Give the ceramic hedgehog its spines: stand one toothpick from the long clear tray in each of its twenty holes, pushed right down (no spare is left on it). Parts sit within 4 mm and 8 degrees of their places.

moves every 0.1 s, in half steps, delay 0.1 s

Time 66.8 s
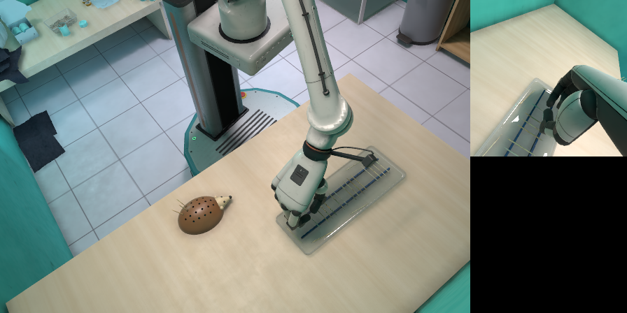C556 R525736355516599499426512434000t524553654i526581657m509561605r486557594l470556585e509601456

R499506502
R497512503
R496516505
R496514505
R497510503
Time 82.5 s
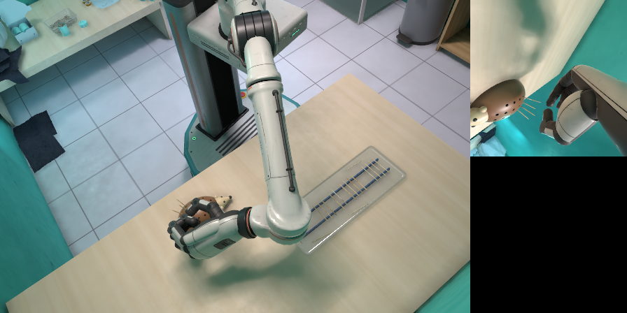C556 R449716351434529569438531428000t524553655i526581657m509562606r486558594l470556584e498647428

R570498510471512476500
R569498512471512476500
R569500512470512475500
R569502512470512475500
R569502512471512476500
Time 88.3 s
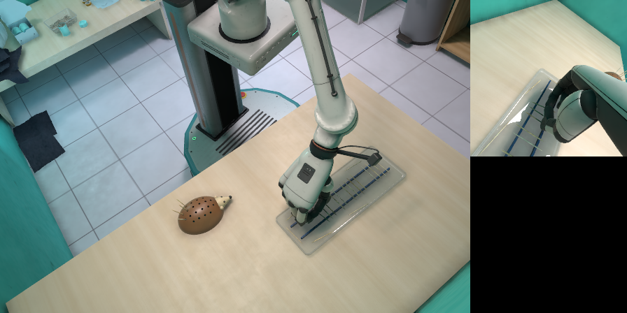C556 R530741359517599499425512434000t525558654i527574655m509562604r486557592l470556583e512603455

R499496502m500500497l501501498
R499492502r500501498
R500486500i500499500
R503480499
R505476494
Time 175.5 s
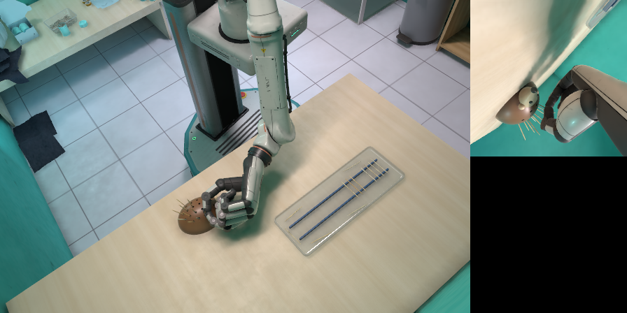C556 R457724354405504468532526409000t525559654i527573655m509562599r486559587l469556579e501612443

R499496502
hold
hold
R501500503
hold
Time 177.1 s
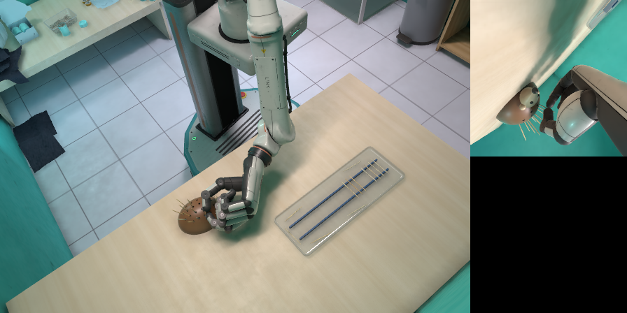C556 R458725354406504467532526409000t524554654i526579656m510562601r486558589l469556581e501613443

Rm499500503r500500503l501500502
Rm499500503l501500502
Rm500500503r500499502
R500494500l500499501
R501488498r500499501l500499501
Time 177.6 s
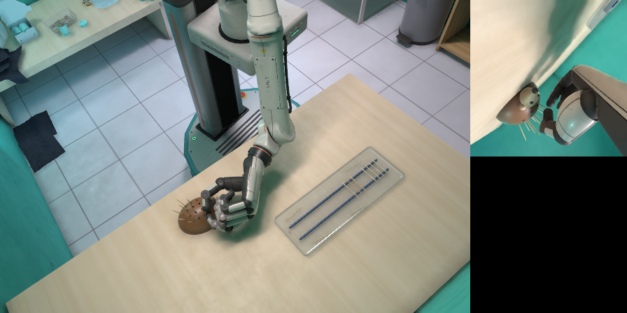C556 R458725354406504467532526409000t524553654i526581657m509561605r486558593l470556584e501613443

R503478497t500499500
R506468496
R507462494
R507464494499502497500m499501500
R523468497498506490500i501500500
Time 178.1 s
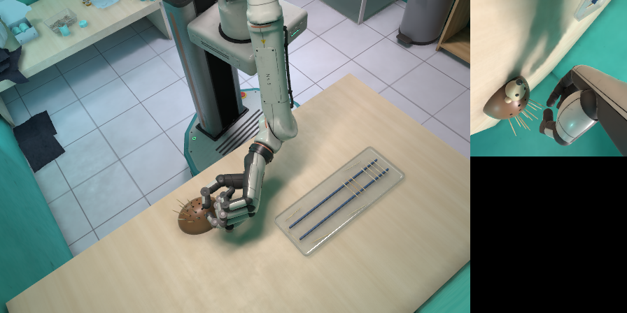C556 R459718352406504468532526409000t524552654i526581657m509561605r486557594l469555584e501609446

R543472502493514481500
R557478506492518474500
R558486507491520472500
R557492511489522471500
R555496510491520472500
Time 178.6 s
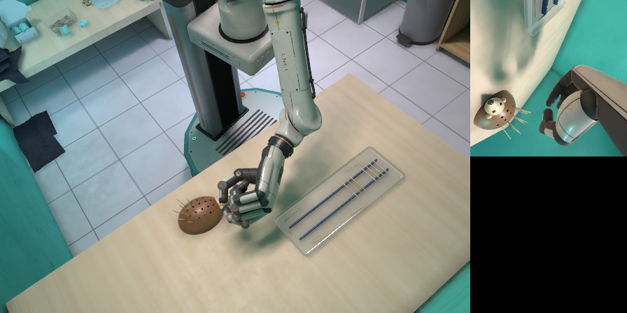C556 R471713354404522481523514404000t524552654i527581657m508562605r486557594l469555584e506604452

R554496512491520472500i499500500m501500500
R552498511491520472500
R554500512489520471500
R551500513491520472500
R550500512491520472500
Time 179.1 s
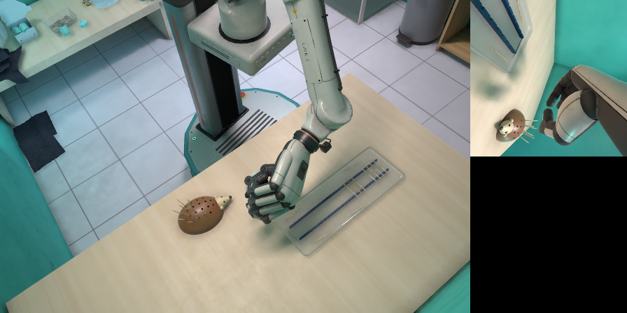C556 R487715357411545495506501400000t524552654i526581657m509562605r486557594l469555584e512602456

R550500512492522470500
R549502514492522470500
R549502514491520472500
R549504514491520472500
R549504514491520472500
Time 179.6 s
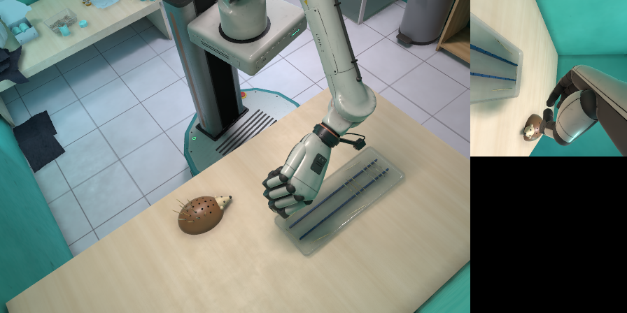C556 R501717361427568506485493401000t524552654i526581657m509562605r486557594l469555584e515601459

R549504514491520472500
R546506515491520472500
R546508515492520470500
R546508515492520470500
R548508515491520472500
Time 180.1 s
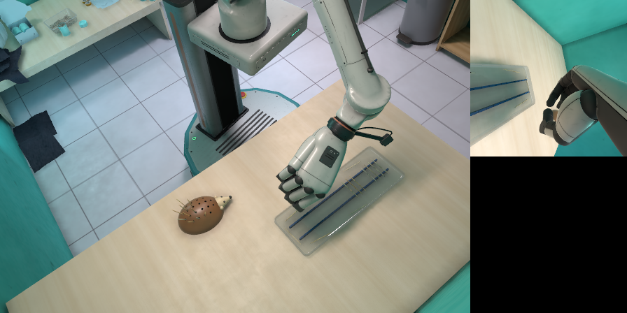C556 R516721365449585511465491407000t524552654i526581657m509562605r486557594l469555584e517600461

R547508517491520472500
R545510516491520472500
R545512516492520470500
R547512517492520470500
R546512519491520472500
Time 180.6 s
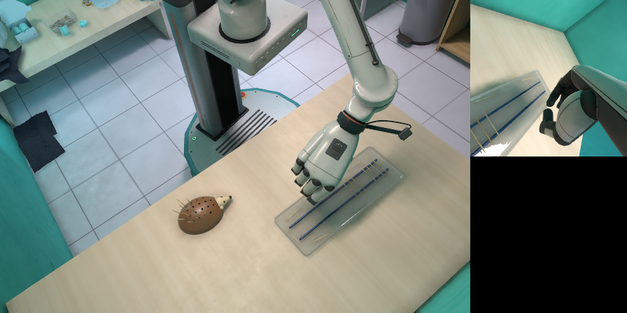C556 R531725369476597510446495416000t524552654i526581657m509562605r486557594l469555584e518599463

R544516518491520472500
R545518516492520470500
R546520519490520469500
R546522519491520472500
R539528516492518474500
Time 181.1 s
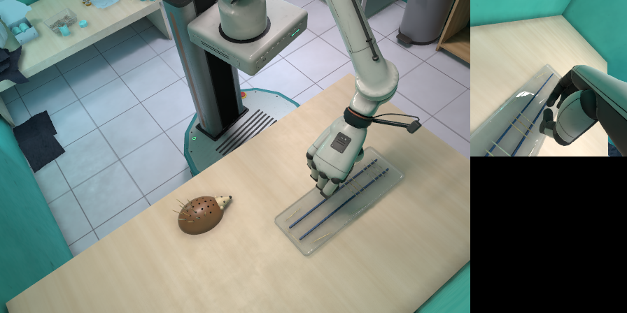C556 R545730373504600503430505428000t524552654i526581657m509562605r486557594l469555584e519597465

R532532512495514478500
R517522510497508488500
hold
hold
hold
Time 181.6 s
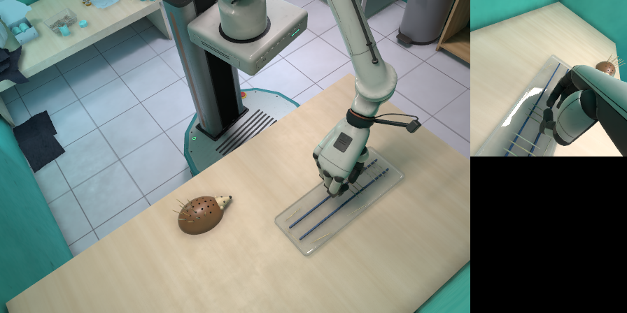C556 R552736375516599498425511435000t524552654i526581657m509562605r486557594l469555584e521598465

hold
hold
hold
R498500499
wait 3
R497504503
R497512503
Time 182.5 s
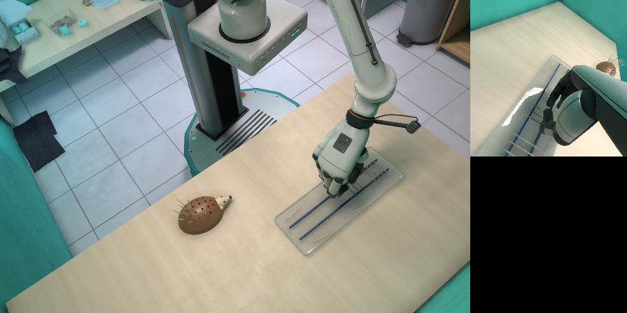C556 R552736375516599498425511434000t524552654i526581657m509562605r486557594l469555584e521598465

R497516503
R497514503
R497510503
R497506501
R499504502
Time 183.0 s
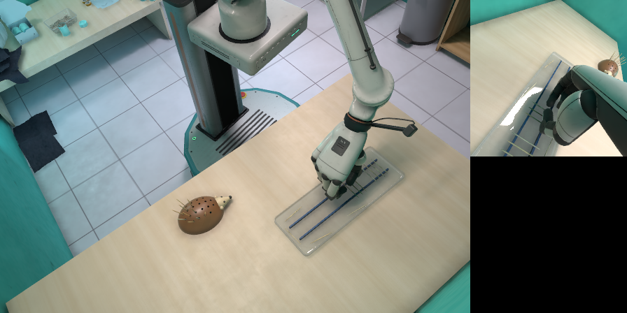C556 R551740376516599498425511434000t524552654i526581657m509562605r486557594l469555584e521600464

R499502502t500502500i500497500
R499502502t500504500i500495500
hold
Rt500504501i501495500
Rt500503501i501496500
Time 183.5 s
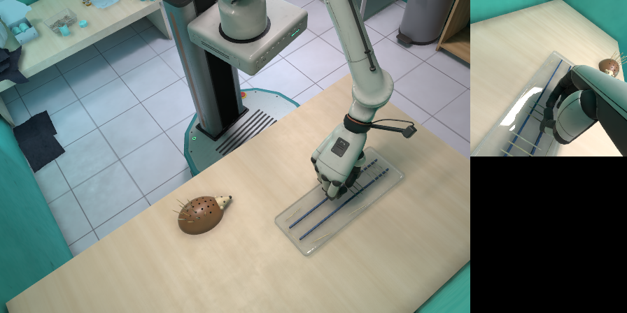C556 R551741376516599498425511434000t525555654i526578657m509562605r486557594l469555584e522600463

Rt500503501
Rt500503498i500496498m500500499r500500499l501500499
Rm500500498r500500498l501501498
Rt501504498i501495498m500500497r500500497
R499496502l500501498
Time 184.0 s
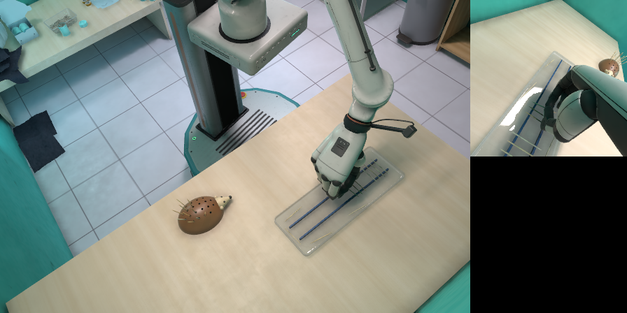C556 R551741376516599498425511434000t524558654i527574657m509562604r486557593l470555583e522600463

R500490500m500500498r500500498
R501484498t500504498i500496498l500500499
R503478495
R507474490
R509476489t500503498i500497498
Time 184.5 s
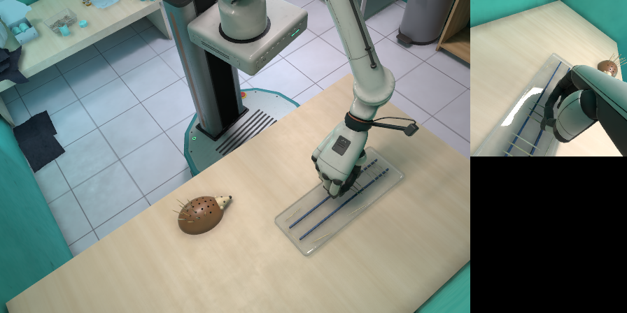C556 R551738375516599498425511434000t524558655i527574657m509562601r486557590l470556581e521599464

R505484494
Ri501497498m499500501
hold
Rt501504498i501496498
R497496501501502498500m500500499
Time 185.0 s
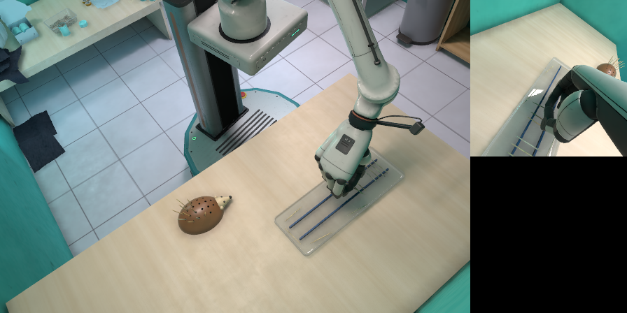C556 R553735373516599498425511434000t524558655i527574657m509562602r486557590l470556581e521599464

R486484496507512494500
R475472493514522493500
R467470491521528492500
R468478494524530491500
R466482493522530490500
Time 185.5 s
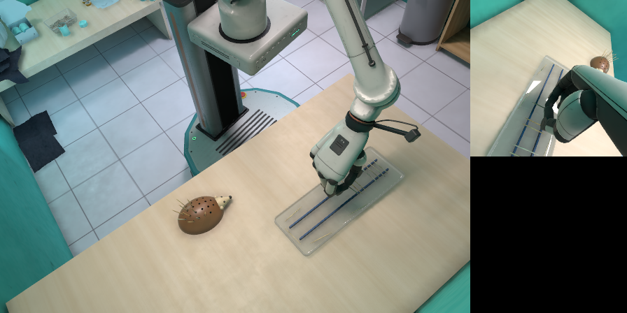C556 R549730372521598505417520447000t524558655i527573657m509562601r486557590l470556581e518599463

R464482492522530490500
R466484493522528490500
R466488493522528490500
R466488493521530488500
R465488495521530488500
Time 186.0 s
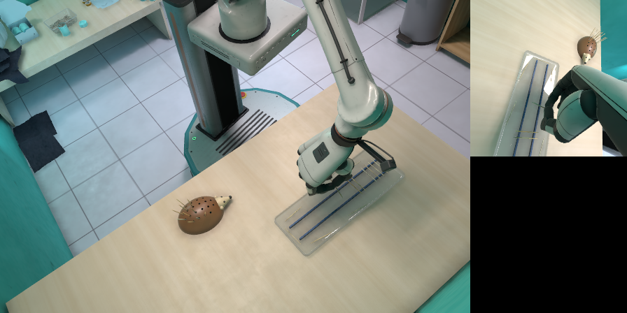C556 R540726371532593516409536478000t524558655i527573657m509562601r486557590l470556581e513603456

R463488494521528488500
R463490494521528488500
R465490495519528487500
R466490498519528487500
R464490497520528485500
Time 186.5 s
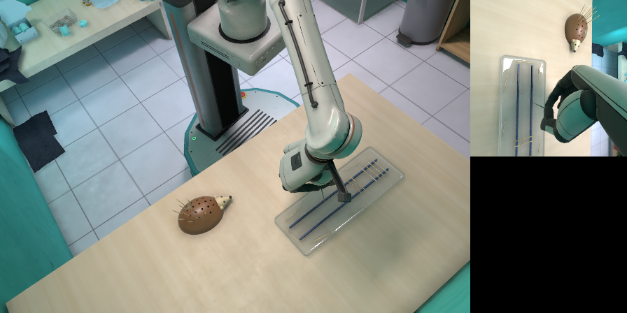C556 R532723369549585522413547512000t524558655i527573657m509562601r486557590l470556581e506608448

R464490497520528485500
R464492497518530484500
R466492498516530483500
R465492499517530482500
R467492500516528483500
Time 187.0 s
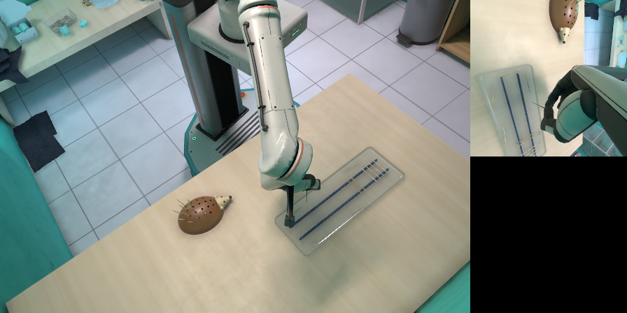C556 R524720368566573519428554544000t524558655i527573657m509562601r486557590l470556581e496614441

R464494501516528483500
R467492500515530481500
R467492500514530480500
R466492502513530482500
R466492502513530482500
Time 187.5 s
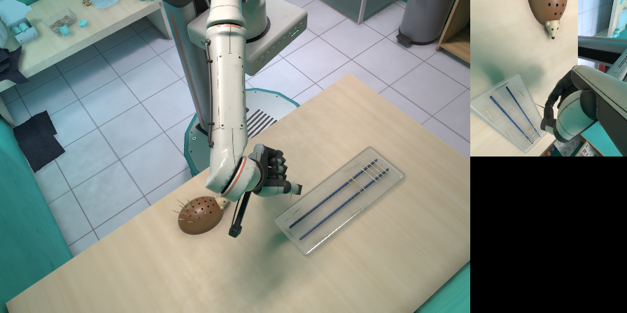C556 R515717366581558508453555569000t524558655i527573657m509562601r486557590l470556581e485619438

R468494503513530482500
R470494504511530481500
R468494503509530480500
R467494505508532482500
R468494503508532482500
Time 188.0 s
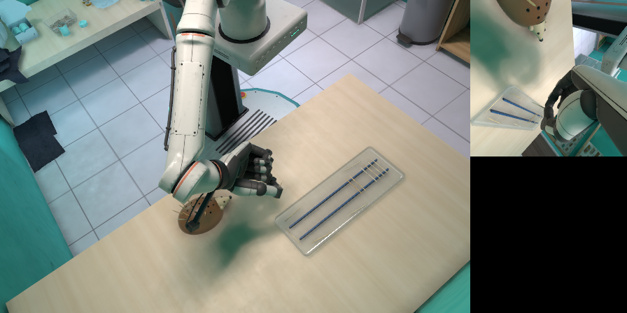C556 R507715365589544489485552584000t524558655i527573657m509562601r486557590l470556581e474620439

R470492504508532482500
R470494504507532481500
R472494505507532481500
R472494505507532481500
R472494505504532482500
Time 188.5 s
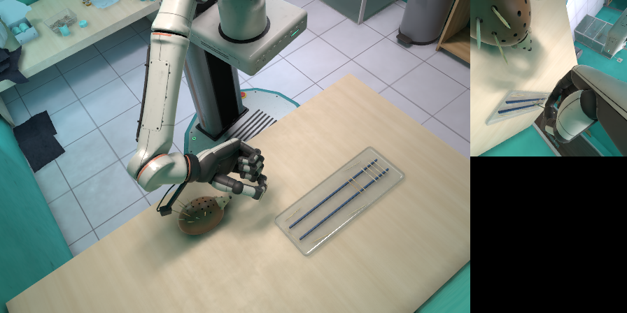C556 R499713364588530464521545587000t524558655i527573657m509562601r486557590l470556581e465617443

R473494505503534484500
R476494504503534484500
R474496504503532484500
R474496504500534485500
R476494504500534485500
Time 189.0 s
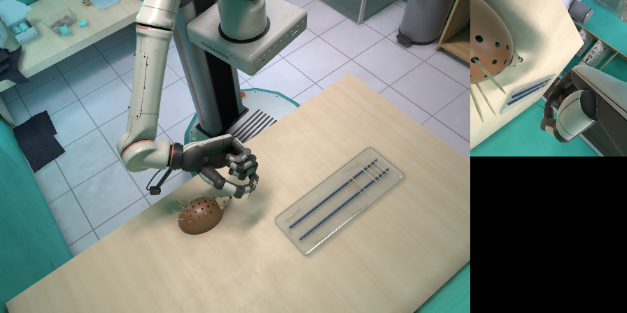C556 R491711363577518438553535577000t524558655i527573657m509562601r486557590l470556581e458613448

R478494505500534485500
R477494503500534485500
R477496503500536487500
R477496503499536488500
R479496502499534488500
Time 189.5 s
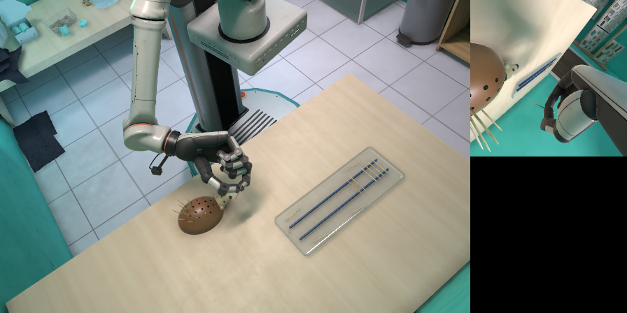C556 R483710362554509416580526554000t524558655i527573657m509562601r486557590l470556581e455609454

R479496502499536488500
R479496502498536490500
R483496503500534491500
R490498502500522496500
hold
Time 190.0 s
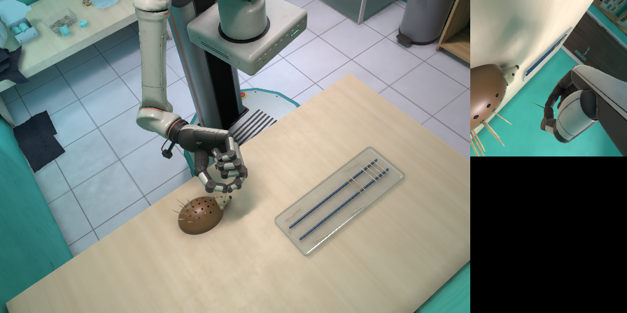C556 R475709361524504403596517524000t524558655i527573657m509562601r486557590l470556581e455605458

hold
hold
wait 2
R504498502
R506498501
hold
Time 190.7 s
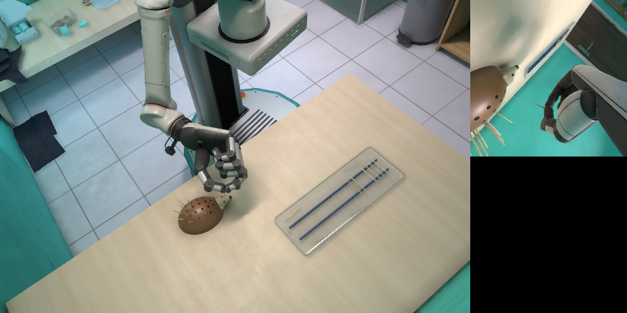C556 R475709361521504402596516521000t524558655i527573657m509562601r486557590l470556581e455604458

R501498503
hold
R499498502498502499500
R494498499498516495500
R486498498497530492500
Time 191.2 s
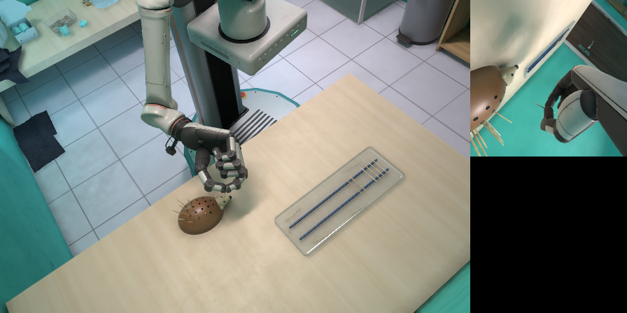C556 R475709361519503402597516519000t524558655i527573657m509562601r486557590l470556581e455604458

R481496498497536492500
R481496498496536494500
R481498498498538495500
R481500498498540495500
R479500497498540495500
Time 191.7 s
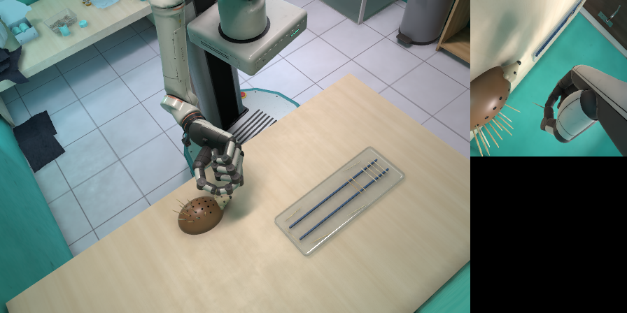C556 R468708359486501401599509486000t524558655i527573657m509562601r486557590l470556581e459602458

R479502497497540497500
R480504495497540497500
R480506495496538498500
R480516495498536499500
R482524496498532499500
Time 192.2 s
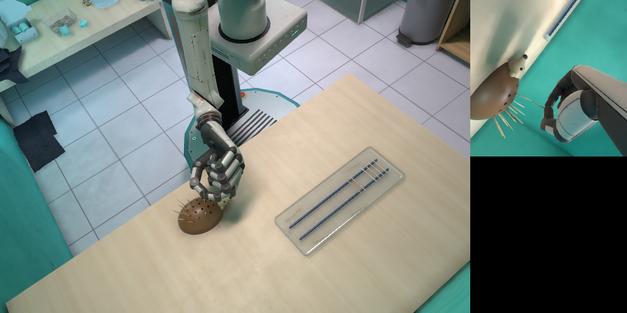C556 R460710358452500412588506452000t524558655i527573657m509562601r486557590l470556581e468602454

R489516499498520499500
hold
hold
hold
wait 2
R499498502
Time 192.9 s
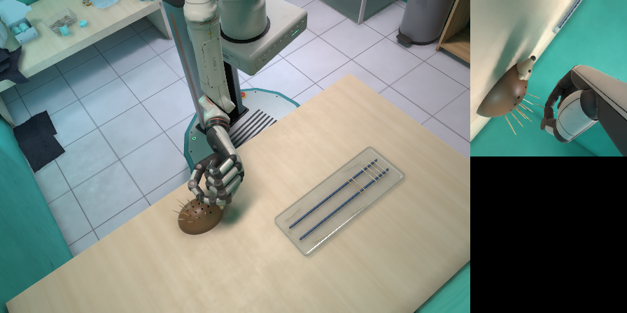C556 R457713358442499419581505442000t524558655i527573657m509562601r486557590l470556581e473605450

R497498501
hold
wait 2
R501500503
R501506503500498500500
R501508503502496501500
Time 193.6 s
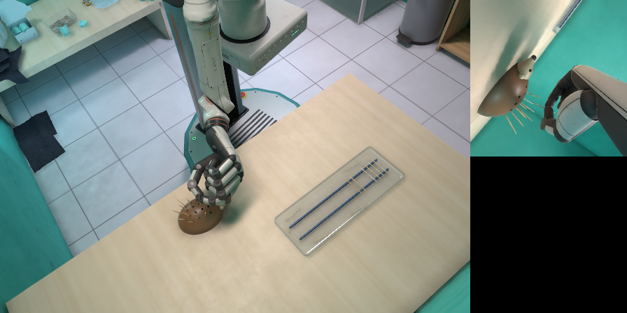C556 R457713358442499418581505442000t524558655i527573657m509562601r486557590l470556581e472605450

R501508503
R501508503501498498500
R501510503501496498500
R501510503
R501508503500498500500
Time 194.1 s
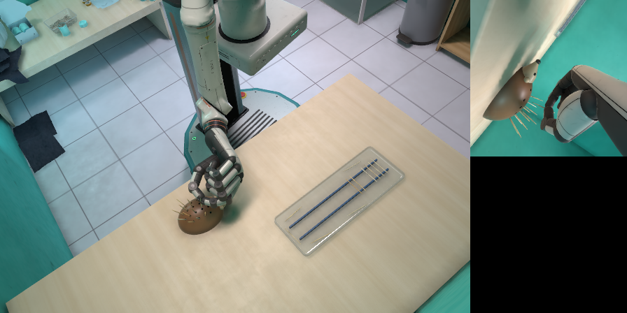C556 R457716358445501417583505445000t524558655i527573657m509562601r486557590l470556581e471607449

R501506503500498500500
R499504502
R499504502
R499504502
R499504502
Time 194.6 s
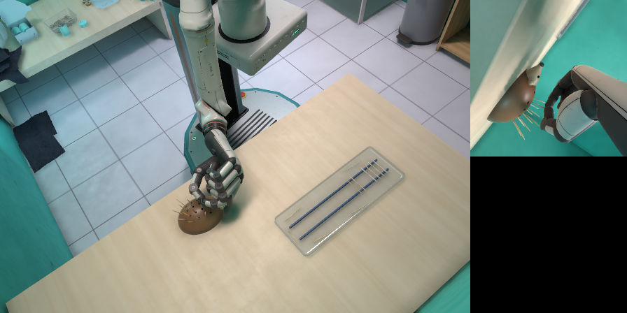C556 R457718358446501416584505446000t524558655i527573657m509562601r486557590l470556581e470609448

R499502502
R499502502
R499504502
R499508502
R501508503
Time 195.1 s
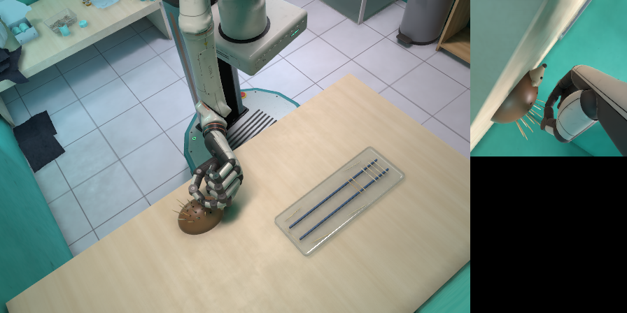C556 R457720358445501416584505446000t524558655i527573657m509562601r486557590l470556581e469610447

R501508503
R501508503
R499506502
R499506502
R499506502
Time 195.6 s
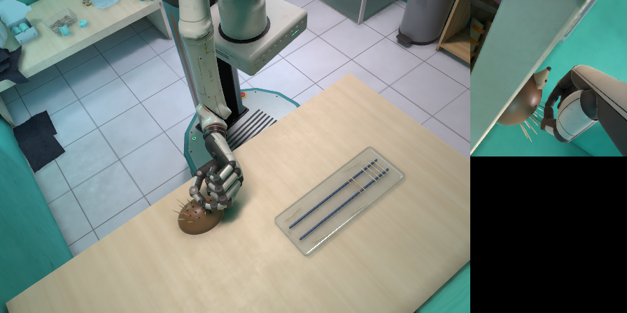C556 R457722358445501416584505446000t524558655i527573657m509562601r486557590l470556581e468612445

R499508502r500501499
R499506502
R501498503
hold
Rm500500499l500500499
